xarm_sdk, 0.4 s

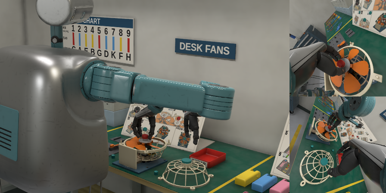R 471 -237 968, 0 0 -100, 54 84 0, 44, tips 15 6 124, 16 87 125, 6 44 74. L 488 10 914, 0 0 -100, 12 -99 0, 36, tips 15 -21 125, 24 -72 126, 6 -72 126. Base. Camera -754 -1112 1478, 72 65 -23, 67 -74 1
right.set_servo_cartesian([471.2, -236.8, 968.0, 180.0, 0.0, 147.1])
right.set_gripper_position(393)
right.move_thumb(15.2, 6.0, 124.3)
right.move_index(15.6, 87.2, 125.0)
right.move_middle(6.2, 43.6, 74.4)
left.set_servo_cartesian([487.6, 9.8, 914.3, 179.9, 0.2, 6.6])
left.set_gripper_position(316)
left.move_thumb(15.1, -21.3, 124.5)
left.move_index(23.9, -71.9, 125.6)
left.move_middle(6.4, -72.2, 125.8)
base.move(0.0, 0.0, 0.0)

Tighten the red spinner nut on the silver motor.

right.set_servo_cartesian([471.1, -236.8, 968.3, 180.0, 0.0, 147.1])
right.set_gripper_position(395)
right.move_thumb(15.0, 5.7, 124.3)
right.move_middle(6.2, 43.6, 74.5)
left.set_servo_cartesian([488.2, 10.5, 914.3, 179.9, 0.3, 6.3])
left.set_gripper_position(194)
left.move_thumb(15.2, -27.3, 124.5)
left.move_index(23.9, -63.2, 125.7)
left.move_middle(6.4, -63.6, 125.9)
base.move(0.0, 0.1, 0.0)
